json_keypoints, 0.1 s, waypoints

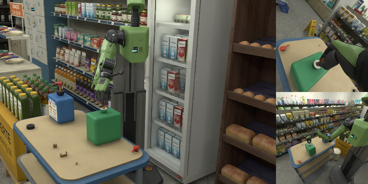R 564 -317 230, 2 2 -100, 80 -60 1, 0, tips 17 37 124, 17 56 125, 6 45 63, -10 43 55. Base. Camera 2187 -602 801, -92 27 -29, 28 96 2
{"arm": {"points": [560.7, -318.6, 350.3, 555.5, -310.7, 230.2, 571.5, -322.7, 230.4], "thumb": [16.6, 37.1, 123.6], "index": [16.7, 55.5, 125.1], "middle": [6.5, 45.0, 62.5], "ring": [-10.2, 42.9, 55.5]}, "base": [0.0, 0.0, 0.000]}

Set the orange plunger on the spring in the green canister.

{"arm": {"points": [560.9, -316.5, 348.2, 555.7, -309.9, 228.0, 571.6, -322.0, 228.3], "thumb": [18.6, 62.1, 112.6], "index": [20.7, 29.5, 112.1], "middle": [6.4, 45.0, 62.4], "ring": [-10.2, 42.1, 56.0]}}
